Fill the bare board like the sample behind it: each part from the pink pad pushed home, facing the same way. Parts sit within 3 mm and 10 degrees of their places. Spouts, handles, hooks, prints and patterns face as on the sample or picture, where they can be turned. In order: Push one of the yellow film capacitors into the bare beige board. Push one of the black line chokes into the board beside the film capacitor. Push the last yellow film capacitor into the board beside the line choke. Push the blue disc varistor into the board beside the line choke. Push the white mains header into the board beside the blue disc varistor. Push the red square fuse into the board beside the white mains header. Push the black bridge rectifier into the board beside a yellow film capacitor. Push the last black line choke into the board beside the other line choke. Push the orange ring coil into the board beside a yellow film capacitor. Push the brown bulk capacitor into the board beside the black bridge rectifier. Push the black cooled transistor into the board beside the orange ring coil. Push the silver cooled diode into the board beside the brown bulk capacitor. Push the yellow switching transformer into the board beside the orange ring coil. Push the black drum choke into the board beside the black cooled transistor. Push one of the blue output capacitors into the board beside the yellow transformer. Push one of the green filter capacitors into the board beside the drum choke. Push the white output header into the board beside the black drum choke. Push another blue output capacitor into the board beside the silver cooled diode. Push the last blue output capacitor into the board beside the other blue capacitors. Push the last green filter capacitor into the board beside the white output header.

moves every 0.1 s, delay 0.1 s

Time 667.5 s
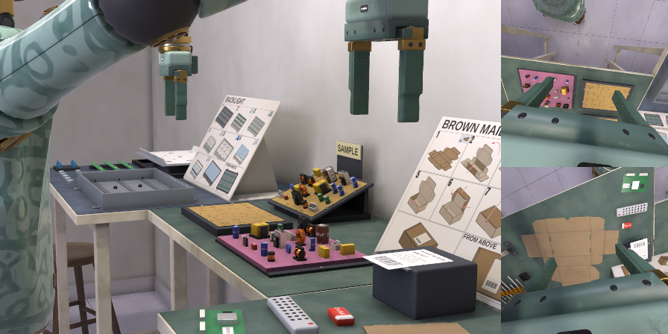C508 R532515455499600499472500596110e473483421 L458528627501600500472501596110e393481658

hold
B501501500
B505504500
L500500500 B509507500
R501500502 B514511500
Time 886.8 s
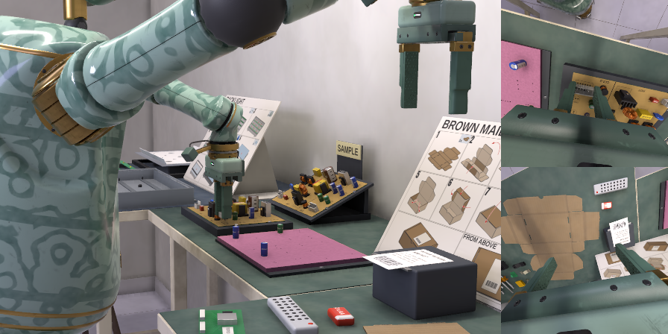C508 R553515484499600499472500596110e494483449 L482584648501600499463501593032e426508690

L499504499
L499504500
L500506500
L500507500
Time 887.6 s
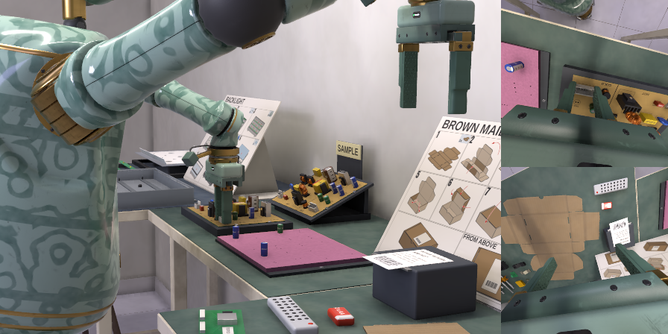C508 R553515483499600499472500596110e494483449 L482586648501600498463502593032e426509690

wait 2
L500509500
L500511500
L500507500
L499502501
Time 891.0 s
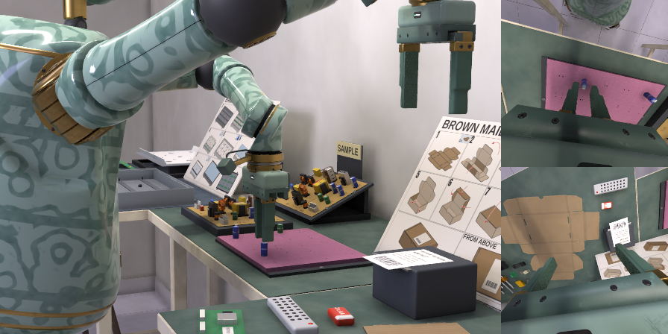C508 R553515483499600499472500596110e494483449 L502581585500600499462501593022e476502649

L500511499
L499514499
L499512500
L500508500
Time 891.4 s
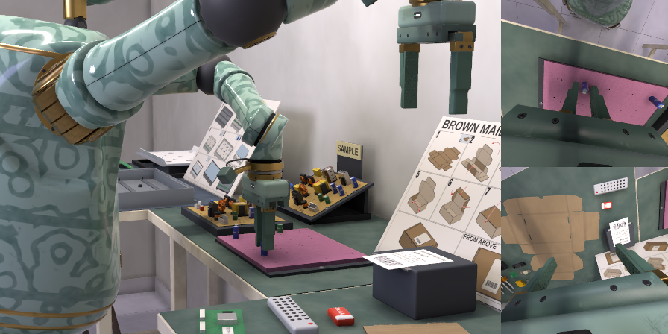C508 R553515483499600499472500596110e494483449 L502586584500600499462501593022e476505648

L500505500
hold
hold
L499500500500500500478
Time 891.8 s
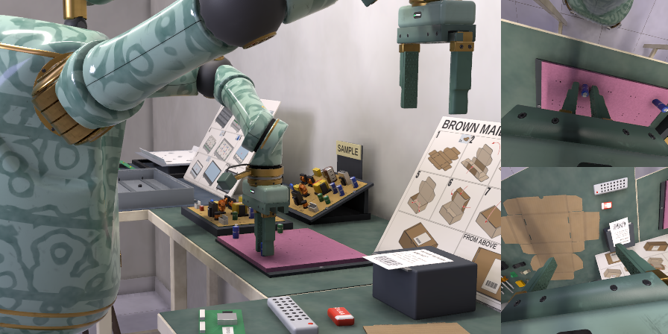C508 R553515483499600499472500596110e494483449 L502587584500600499462501593022e476506648

hold
hold
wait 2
L500498500
L500496500
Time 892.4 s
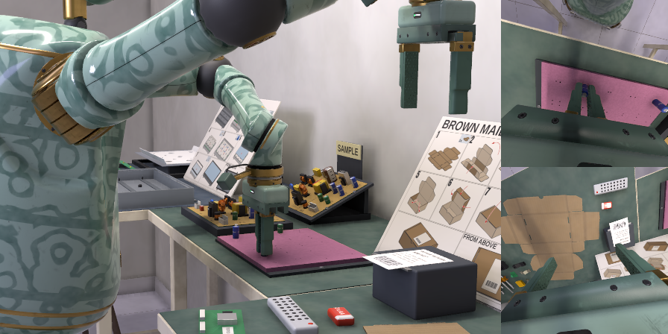C508 R553515483499600499472500596110e494483449 L502587584500600499463501593011e476506648

L499494500
L499494500
L499496500
L500498500
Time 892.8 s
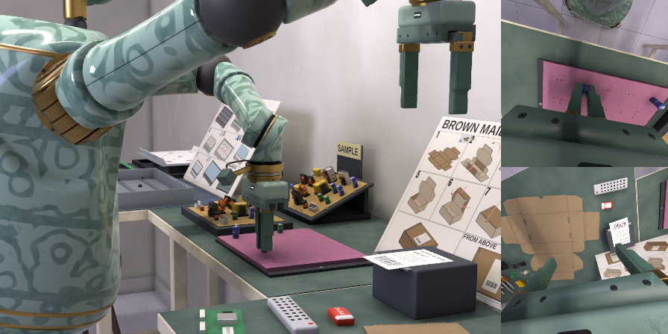C508 R553515483499600499472500596110e494483449 L502585584500600499462501593011e476505648

hold
hold
L500497503500504500500
L500493508500510500500
L500487517499521501500
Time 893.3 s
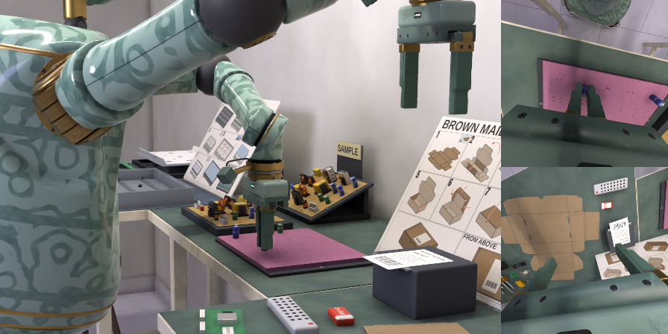C508 R553515483499600499472500596110e494483449 L502584586500600499469501595011e475504649

L501483526500532501500
L502481533500540501500
L502481537500545501500
L503486537501546501500
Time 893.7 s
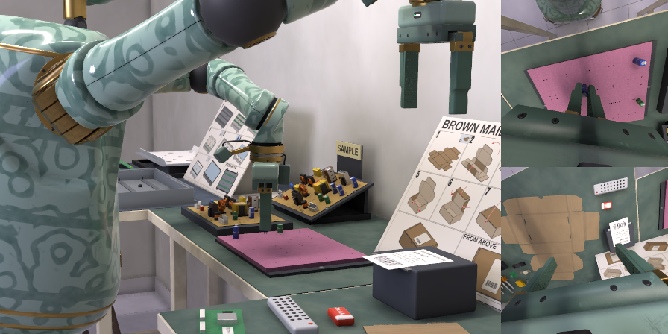C508 R553515483499600499472500596110e494483449 L504576599499600498522502597011e468504661

L503491538501548501500
L503496537500548501500
L503499538500548500500
L503500538500548500500
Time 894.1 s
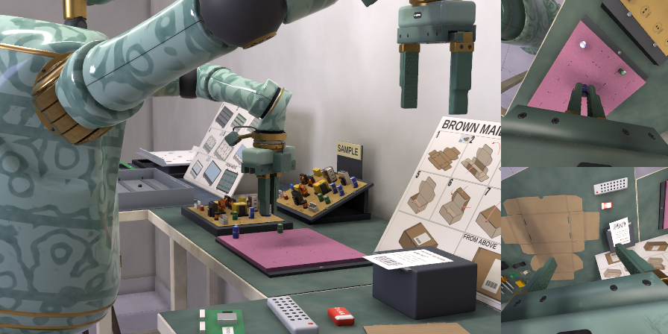C508 R553515483499600499472500596110e494483449 L505574613499600499574501567011e462508668

L503500538501548500500
L503500537501547500500
L503500538500548500500
L503502538500548500500
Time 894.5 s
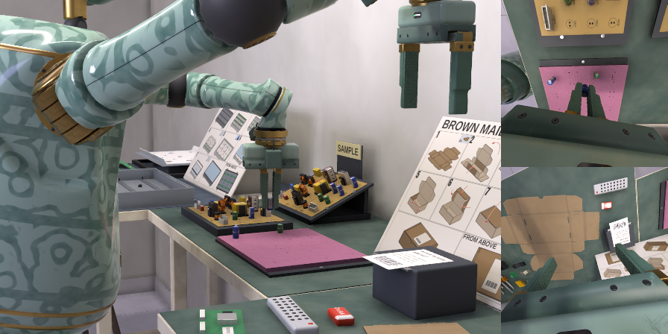C508 R553515483499600499472500596110e494483449 L507574631500600500600500496011e452515678

L503505537500547500500
L503510536500547500500
L503513537499547500500
L502515535499545500500
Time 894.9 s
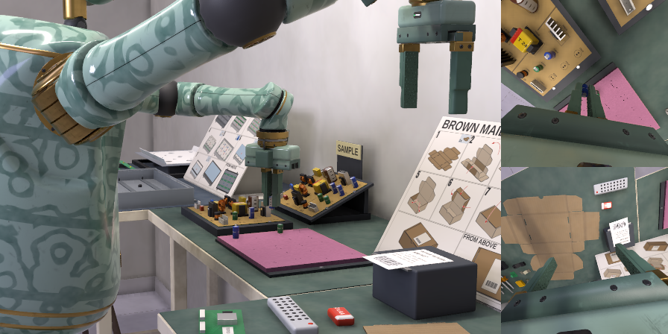C508 R553515483499600499472500596110e494483449 L508577645500600500580500440011e446520681

L502514531499540499500
L502510521500528499500
L501506513500518500500
L500503506501509500500
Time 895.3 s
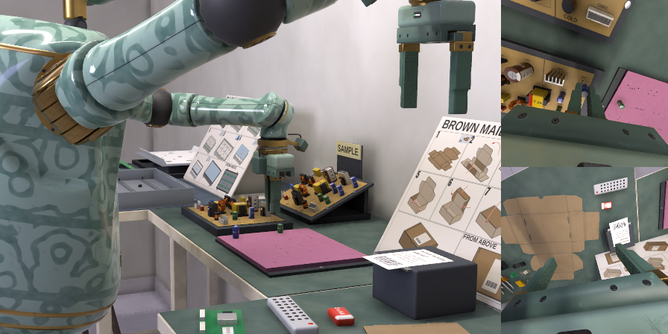C508 R553515484499600499472500596110e494483449 L509582656501600499542499409011e441525683

hold
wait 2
L500499499
hold
L500499499
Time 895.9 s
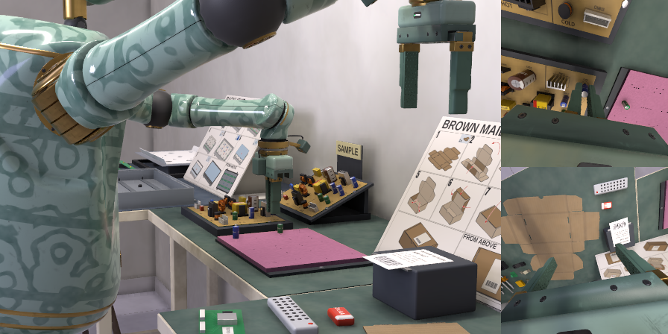C508 R553515484499600499472500596110e494483449 L509583657501600500537500407011e441526683

L500499499
hold
hold
L499501500
L499503500
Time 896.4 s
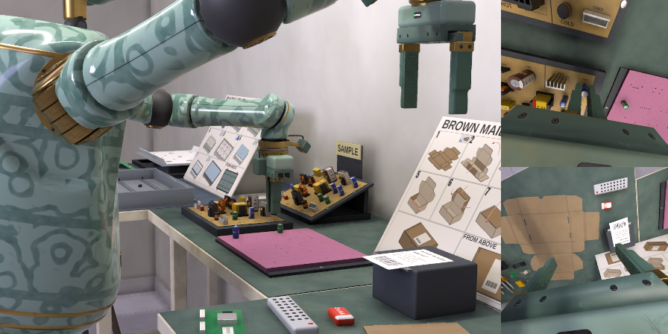C508 R553515484499600499472500596110e494483449 L509583657501600500537500407011e441526683

L499504500
L500504500
L500505500
L500507499499500500500
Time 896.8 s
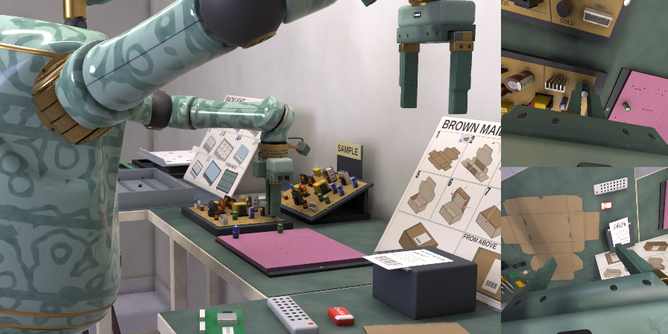C508 R553515484499600499472500596110e494483449 L509585657501600500537500407011e441527682

L500508499
L500509499
L500508499
hold
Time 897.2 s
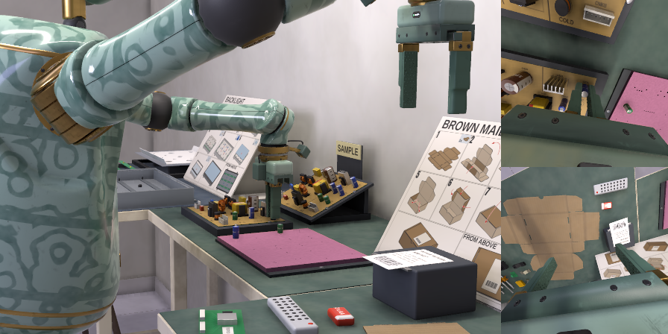C508 R553515483499600499472500596110e494483449 L509586657501600500538499407011e441528682

hold
L500509499
L500510499
L500506499
L500502499
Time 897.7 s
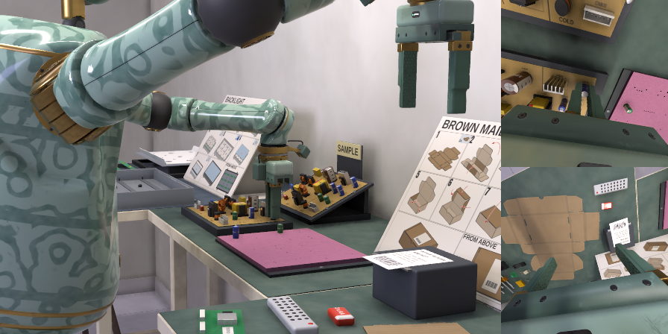C508 R553515483499600499472500596110e494483449 L509586657501600500538499407011e441528682

L500500499
L500500499500500500510
L500499499500500500506
hold
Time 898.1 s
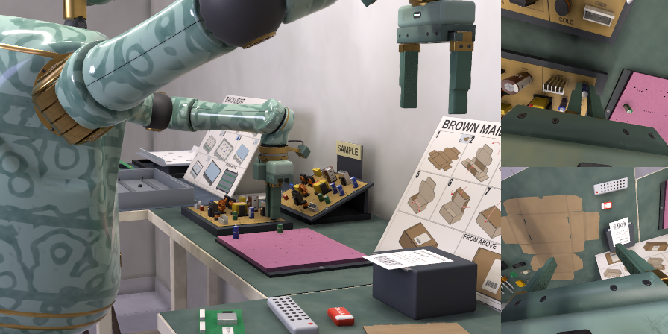C508 R553515483499600499472500596110e494483449 L509586657501600500537499407017e441528682

hold
hold
L499494500
L499487500
L499479499
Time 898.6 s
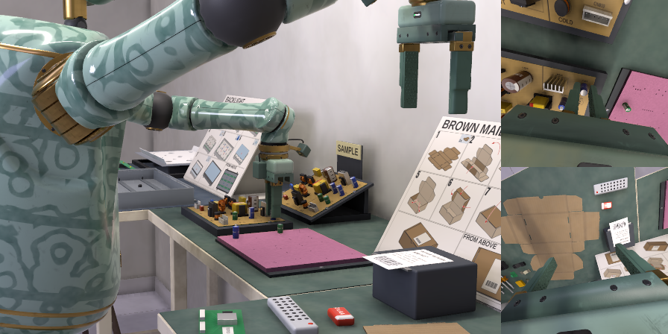C508 R553515484499600499472500596110e494483449 L509583657501600499537499407017e441526683

L498476497
L493482489
L488491479500500500504
L482497466
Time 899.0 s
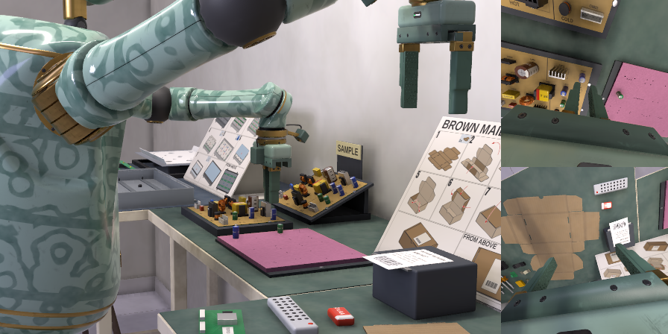C508 R553515484499600499472500596110e494483449 L507576654501600499537499407017e441523683

L477499457
L474500451
L473502450
L474506453
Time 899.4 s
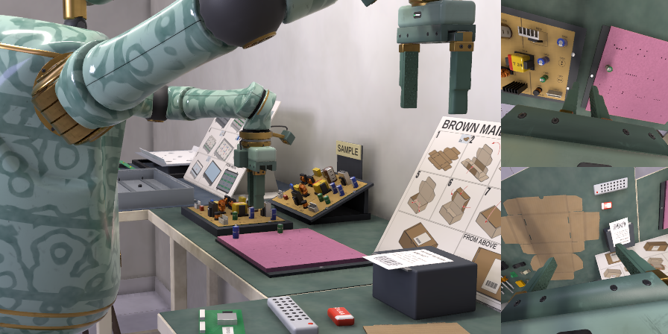C508 R553515483499600499472500596110e494483449 L497576633501600499538499407021e443522682

L477510458
L483511469
L490509481
L494505491
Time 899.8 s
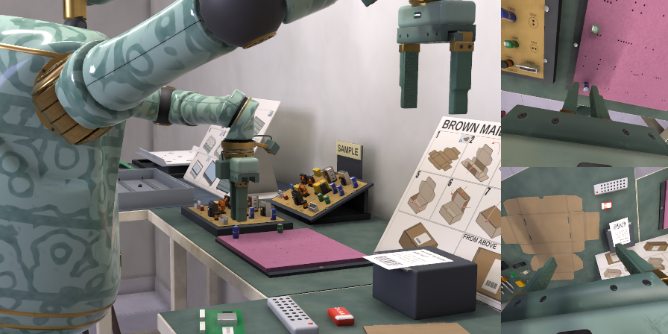C508 R553515483499600499472500596110e494483449 L490580620501600499537499407021e447524680

hold
hold
L500500500
L500501500
L500505500
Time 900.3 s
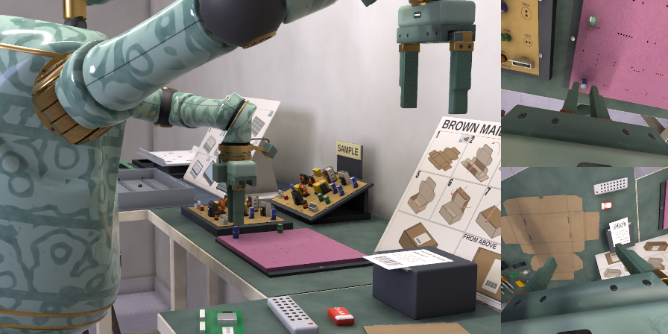C508 R553515484499600499472500596110e494483449 L489581619500600499538499407021e447525679

L500510500
L499513500
L499512500
L500508500
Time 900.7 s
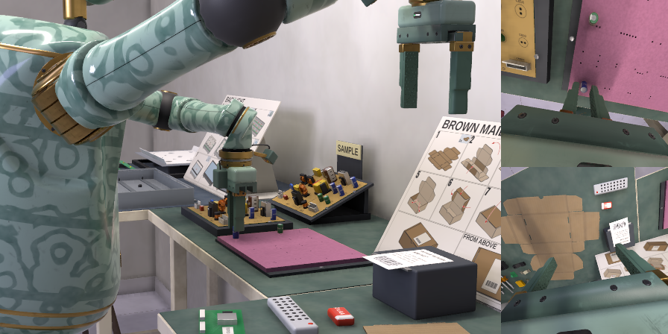C508 R553515483499600499472500596110e494483449 L489585619500600499537499407021e447528679

L500505500
hold
hold
L499499500500500499479
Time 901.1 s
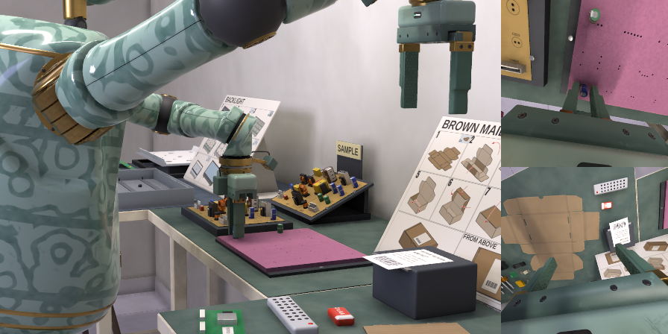C508 R553515483499600499472500596110e494483449 L489587619500600499537499407021e447529679

hold
L500500499
hold
hold
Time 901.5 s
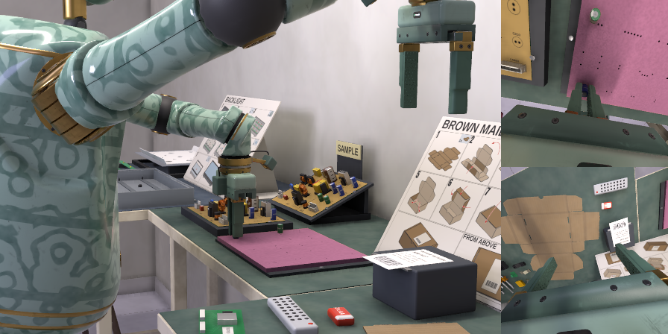C508 R553515484499600499472500596110e494483449 L489587619501600499538499407011e446529679

L500498500
L500496500
L500494500
L500494499
L499496499
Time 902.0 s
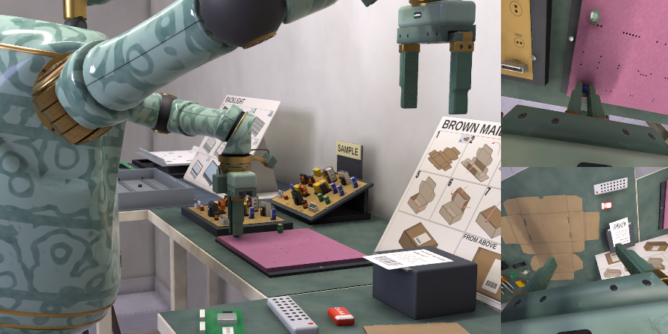C508 R553515484499600499472500596110e494483449 L489586619501600499537499407011e447528679

hold
hold
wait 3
L500500501
hold
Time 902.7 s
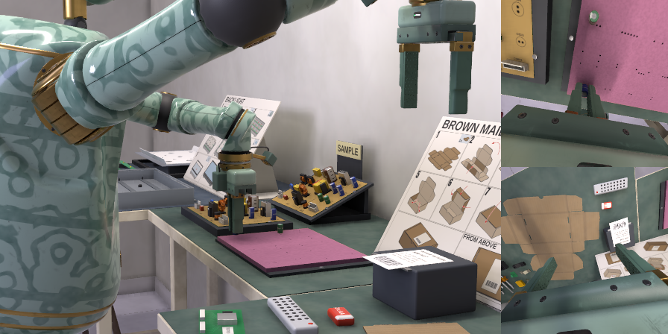C508 R553515483499600499472500596110e494483449 L489585619501600499537498407011e447528679

hold
hold
L500497502500498500500
L500493505500494500500
L503487511500485500500
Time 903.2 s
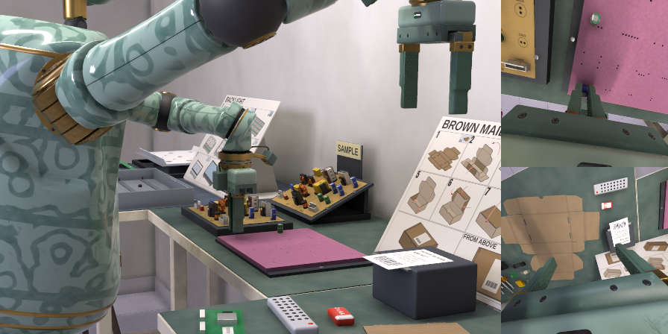C508 R553515483499600499472500596110e494483449 L489584620501600499540498408011e446528679

L506483519500475500500
L508481526500465500500
L510481532500458500500
L510488533500456500500
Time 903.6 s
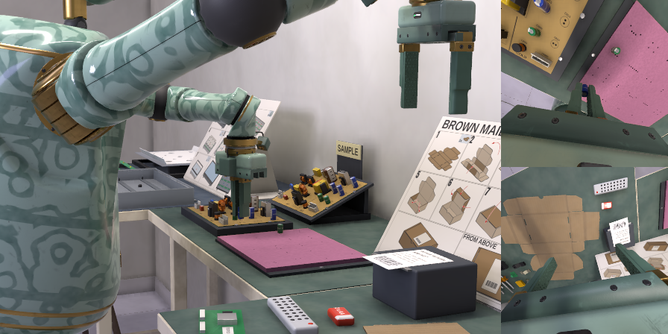C508 R553515484499600499472500596110e494483449 L492576631501600499578498438011e442520683

L510496533500456500500
L511505534500455500500
L511512534500455500500
L510515531500459500500
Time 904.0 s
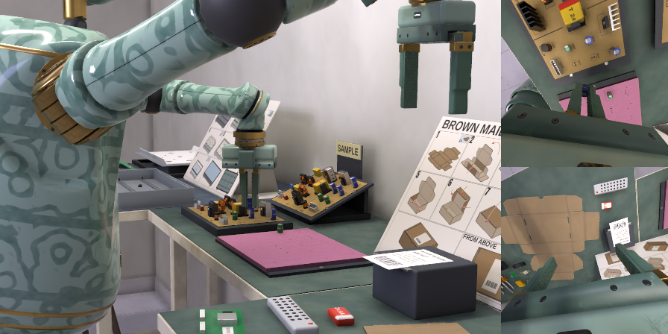C508 R553515483499600499472500596110e494483449 L497578645501600499600499499011e437518686

L508514526501465500500
L505510518501475500500
L503506510500486500500
L501503505500494499500
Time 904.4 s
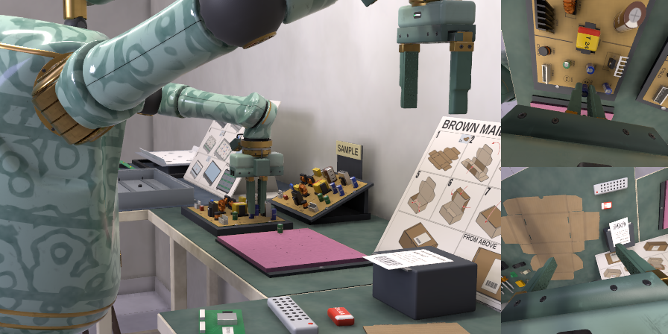C508 R553515483499600499472500596110e494483449 L500583653501600499593500536011e436519686

hold
hold
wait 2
L499501499
L500503499501500501500
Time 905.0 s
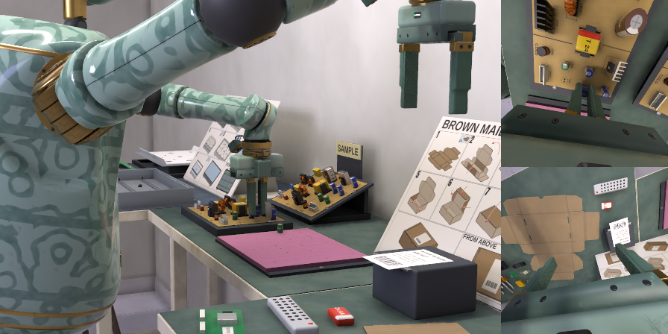C508 R553515484499600499472500596110e494483449 L500583654502600499593499538011e435519687

L500504499
L500504500500500500500
L499505500
L499507500
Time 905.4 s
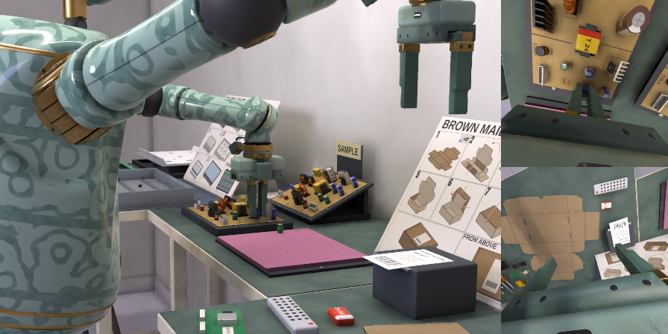C508 R553515484499600499472500596110e494483449 L500584653501600500593499538011e436520686

L499509500
L499511500
hold
hold
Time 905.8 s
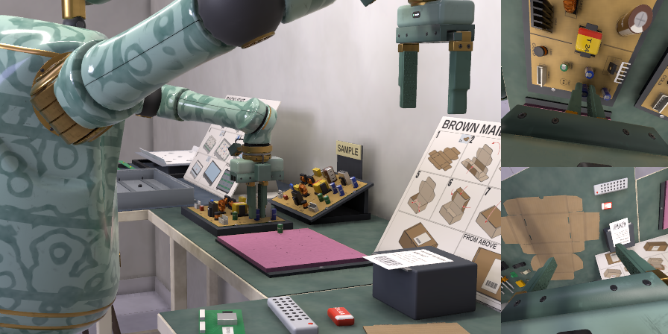C508 R553515483499600499472500596110e494483449 L500585653502600500593499538011e436520686

L499512500
L499515500
L499516500
L499517500
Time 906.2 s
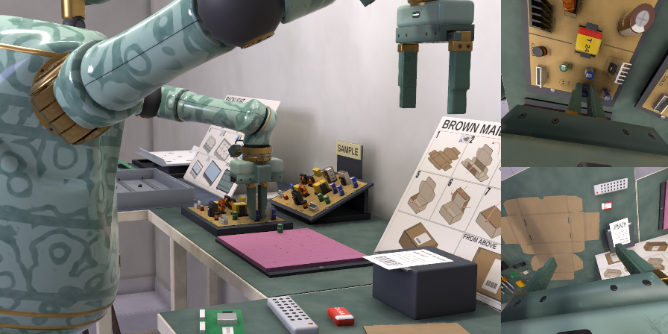C508 R553515483499600500472500596110e494483449 L500586653502600500593498538011e436521686

hold
hold
hold
L499511500
L499507500
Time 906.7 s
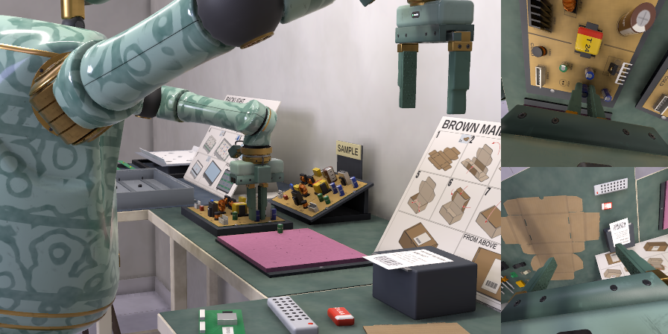C508 R553515483499600499472500596110e494483449 L500586653502600500593498538011e436521686

L499504500
L499502500
L500501500
L500500500500500500510
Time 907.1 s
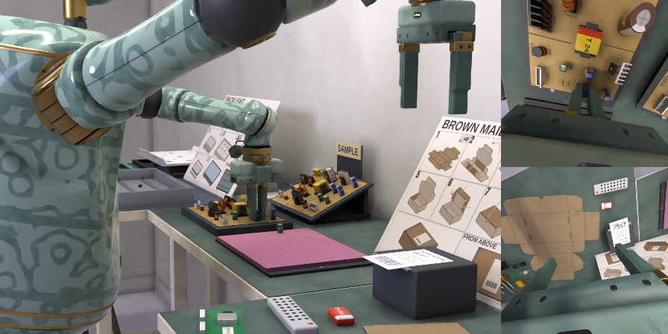C508 R553515483499600499472500596110e494483449 L500586653501600500593499538011e436521686

L500500500500500500506
L499499500
L499494500
L500488499
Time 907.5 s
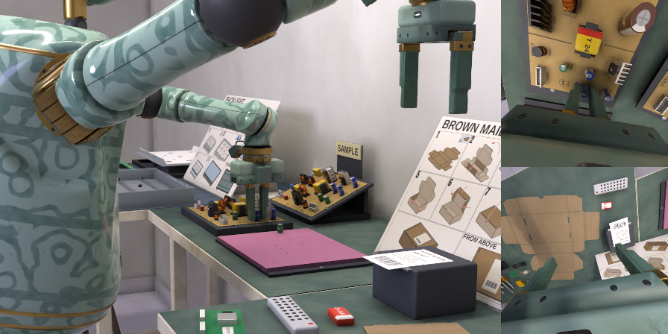C508 R553515483499600499472500596110e494483449 L500586653501600500593499538017e436521686

L502480496
L504477491
L509482483
L514491474500500500503
